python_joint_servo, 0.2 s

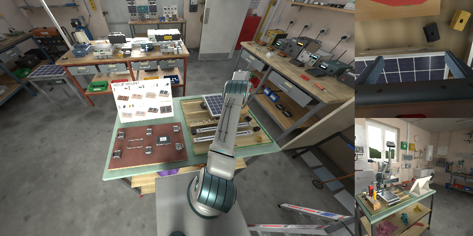R joints 29 62 -16 50 14 70 48, 619 -400 115, -2 0 -100, -100 -1 2, 110. Torso joints 609. Base. Camera 0 137 737, 64 -11 -76, -17 -99 0
arm.servo_j([0.500, 1.079, -0.288, 0.878, 0.253, 1.229, 0.831])
arm.gripper.move(0.110)
torso.move(0.609)
base.move(0.000, 0.000, 0.000)

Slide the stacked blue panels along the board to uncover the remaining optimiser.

arm.servo_j([0.527, 1.184, -0.279, 0.686, 0.267, 1.304, 0.863])
base.move(0.000, 0.000, -0.001)
